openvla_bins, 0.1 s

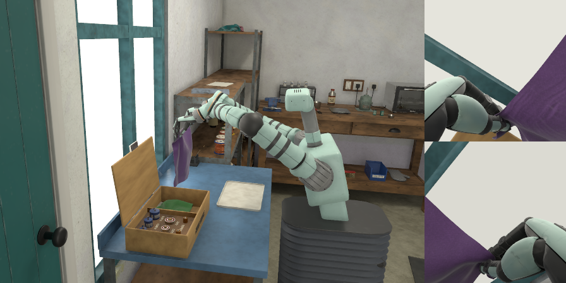R -120 -86 1862, -37 88 29, -92 -40 5, 0, tips 14 32 105, 18 40 105, 5 39 105. L -154 -28 1665, -38 91 18, 92 40 -5, 0, tips 13 -33 106, 18 -41 105, 6 -42 107. Base. Camera 758, 3 -96 -28

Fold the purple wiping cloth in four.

125 134 131 131 128 127 2 128 128 128 128 128 128 128 128 128 125 134 130 130 128 128 0 128 128 128 128 128 128 128 128 128 128 128 128
